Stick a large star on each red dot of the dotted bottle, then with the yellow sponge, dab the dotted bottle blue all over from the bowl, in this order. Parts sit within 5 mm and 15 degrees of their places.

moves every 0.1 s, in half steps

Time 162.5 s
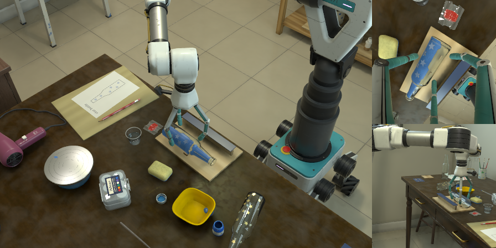C548 R493762474494600494570508570091t500448699i545526699m455526699e483667564

R511502508470500530500
R511504508470500530500
R511506508470500529500
R509508504473500527500
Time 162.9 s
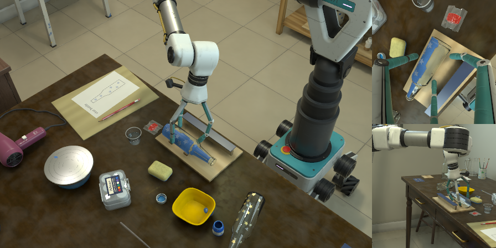C548 R493762475476594477567533567091t500448699i545526699m455526699e483667571

R509508504476498523500
R508506503484498517500e500508518
R505502502491500509500
hold
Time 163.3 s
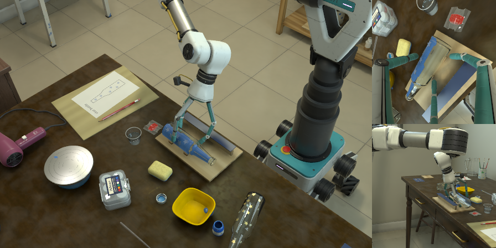C548 R493763475466588466562548562091t500448699i545526699m455526699e483668574

hold
hold
Rt500503500i498498500m502498500
Rt500505500i496497500m504497500
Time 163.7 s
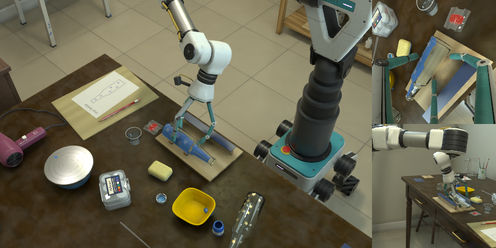C548 R493763475466588466562548562090t500448699i545526699m455526699e483668574

Rt500505500i496497500m504497500
Rt500505500i496498500m504497500
Rt500505500i496498500m504498500
Rt500505500i496498500m504498500
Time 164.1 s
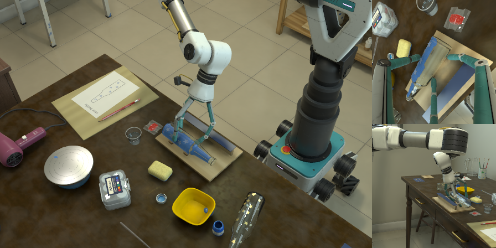C548 R493763475466588466562548562078t500454699i540523699m461522699e483668574

Rt500499500i496498500m504498500
Rt500499500i496498500m504497500
Ri496498500m504497500
Ri496498500m504498500
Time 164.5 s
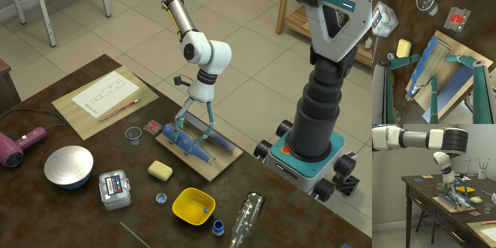C548 R493763475466588466562548562072t500454700i535521699m464521699e483668574

Ri496497500m504498500
Ri496497500m504498500
Ri501500500m504497500
Rm504497500
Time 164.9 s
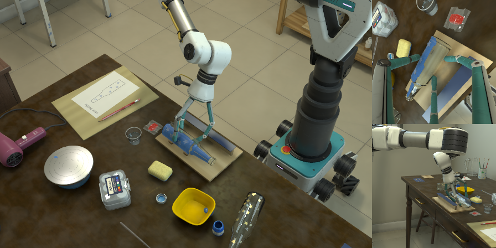C548 R494763475466588466562548562069t500453700i533519699m467520699e483668574

Rm504497500
hold
Rm504497500
hold
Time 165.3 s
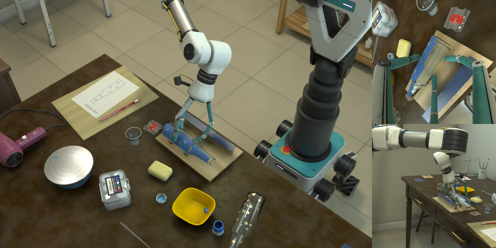C548 R493763475466588466562548562069t500454700i534520699m468519700e483668574

Rm504497500
Rm504496500
Rm504496500
Rm505496499
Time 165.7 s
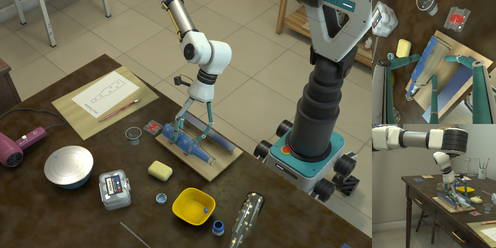C548 R494763475466588466562548562068t500454700i534520699m470519700e483668574

hold
Rm505496499
hold
hold
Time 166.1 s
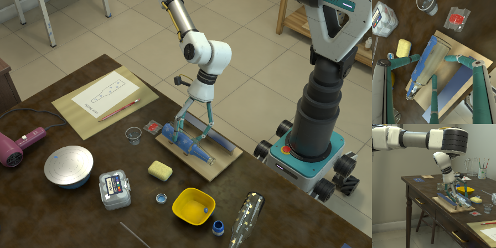C548 R493763475466588466562548562068t500453700i534520699m471519700e483668574

hold
hold
Rt500503500i497498500
Rt500507499i491495499m509493498
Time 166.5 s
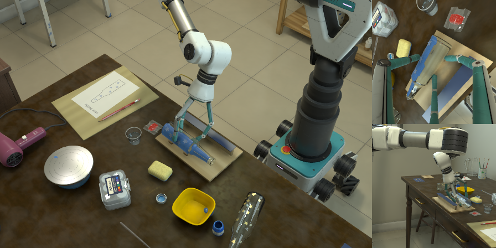C548 R493763475466588466562548562067t500454700i534520699m471519700e483668574

Rt500512498i486492497m514490496
Rt500512498i488492497m515489496
Rt500514498i491492498m514488496
R502492499503500496500i494492499m511487497
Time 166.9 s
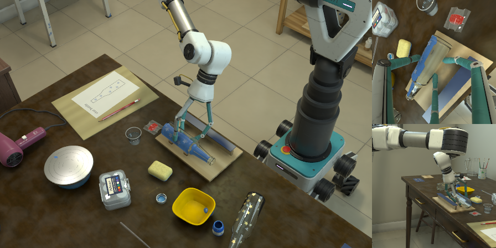C548 R493763475466588466562548562059t500455699i527518698m476518699e483668574

R502486499507500492500t500513499i494491499
R498484496517500485500
R497484495524500477500m509486496
R496486491529500472500e500486469
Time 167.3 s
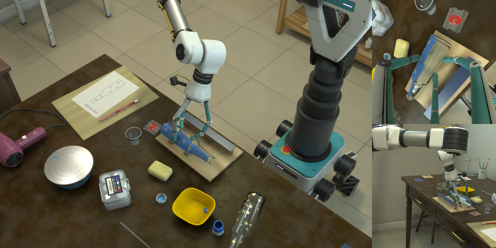C548 R493762475473593474565537566058t500455699i528517699m477518699e483667572

R496488488531500469500t500514498m507486497
R496488488531500469500
R496488491531500469500
R496490491531500469500i495492498m507486497
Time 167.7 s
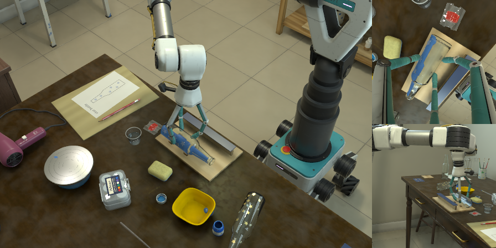C548 R493761474492599493570511570058t500454699i527516699m476517699e483665564

R496490491531500469500
R496492491531500469500
R496492491531500469500i497492499
R496494491531500469500
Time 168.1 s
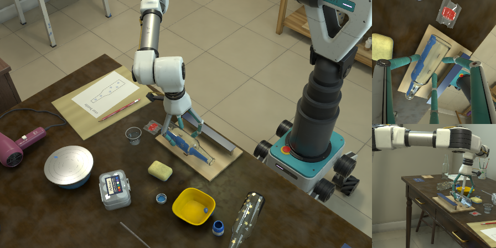C548 R493760474511599512570484570058t500453699i527516699m475516699e484668552

R496494491531500469500
R496496491532500471500
R496498493529500472500
R499504494522500478500i498492498m507487497
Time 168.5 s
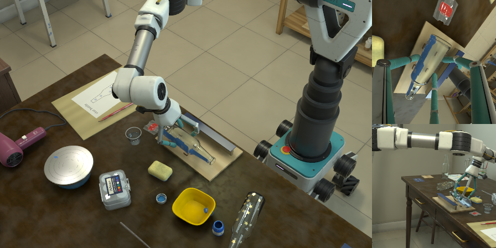C548 R493759474530591530564458564059t500453699i527516699m475516699e487673538

R500506496515500486500
R502506499510500493500
hold
R503502501
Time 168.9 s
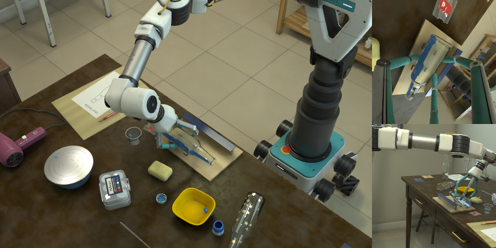C548 R493760473536586536561449560059t500453699i528516698m475516699e490677532

hold
hold
Rt500511499i498494500m505491498
Rt500504500i499498500m502497500
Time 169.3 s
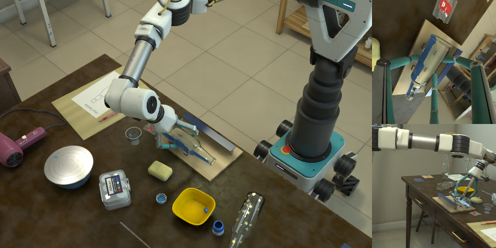C548 R493760473536586536561449560059t500453699i528516698m475516699e490677531

Rt500499500i501500500m499500500
Rt500499500i501500500m499500500
Rt500498500i502500500m498500500
Rt500498500i503501500m498500500
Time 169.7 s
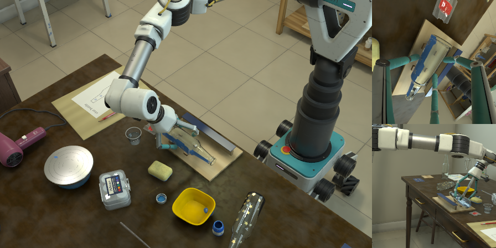C548 R493760473536586537561449560063t500451699i529517699m474518699e490677531

Rt500494500i508503500m493502500
Rt500490500i518509500m481508499
Rt500493500i515508501m476511499
Rt500497500i509505501m486507500
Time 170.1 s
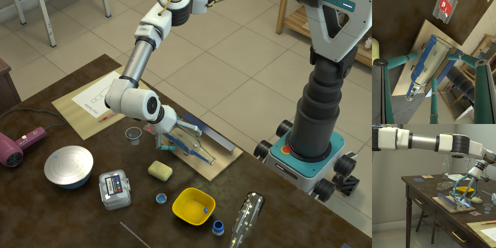C548 R493760474536586537561449560091t500445699i544525699m457525699e490677532

Rt500498500i501501500m497502500
R499492498t500498500
R497482495t500497500i499500500m503498500
R492464488496500502500
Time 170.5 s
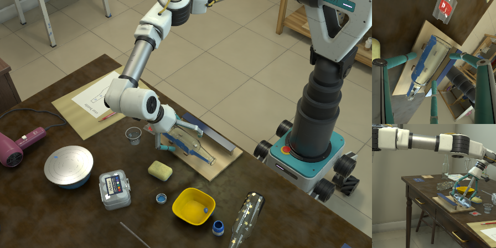C548 R493759473536586537561449560095t500443699i545526699m454527699e490677531

R487446484492500506500t500502500
R484434481489508514500t500504500
R483434479487518520500t500505500
R483446475489534523500e492458524
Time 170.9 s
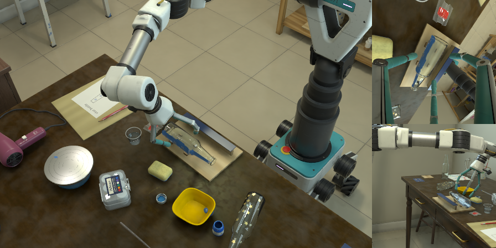C548 R489750470531590530567456560093t500446699i545526699m455526699e489670534

R481460471492550524500t500502500
R479472468495562525500
R479478466496570524500
R480482465496572524500
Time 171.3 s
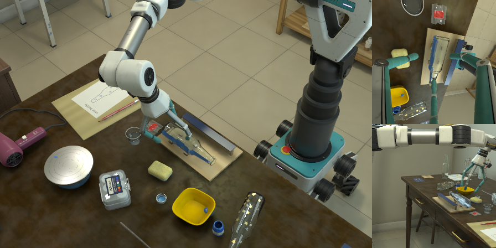C548 R485745463525595517589470535091t500447699i545526699m455526699e488665537

R480482465496574524500
R482484464497574526500
R480488465497572526500
R480500461496570524500
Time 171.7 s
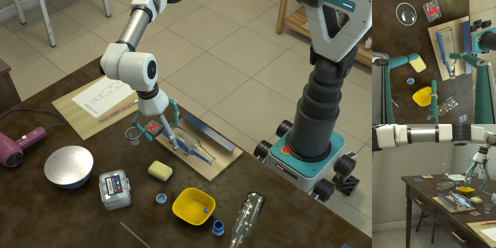C548 R480743456516599507599485493091t500447699i545526699m455526699e488661539

R479516459496568522500
R479542457497562521500
R479560457498556519500e513516462
R482558464498542514500
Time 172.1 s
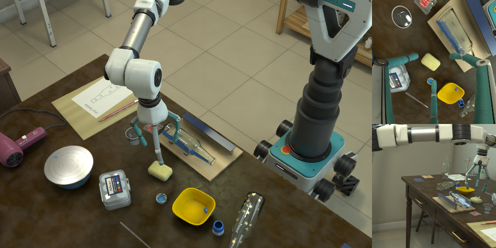C548 R475749449504600501590497456091t500447699i545526699m455526699e489662534

R488544475498528510500
R494522487498516505500
hold
hold
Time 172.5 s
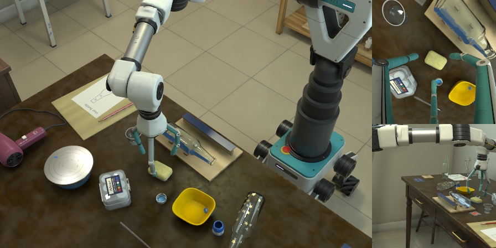C548 R473755445500600500583500444091t500447699i545526699m455526699e490663531

hold
R503508501
R504520500
R504534500501498502500
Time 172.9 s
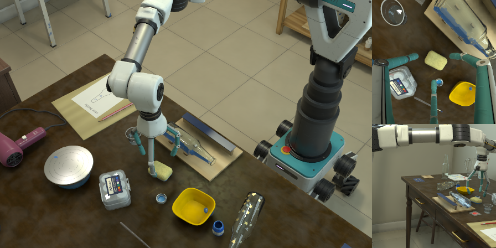C548 R473757445500600500583500444091t500447699i545526699m455526699e490664531

R504542498
R504542498
R504540500
R503532501
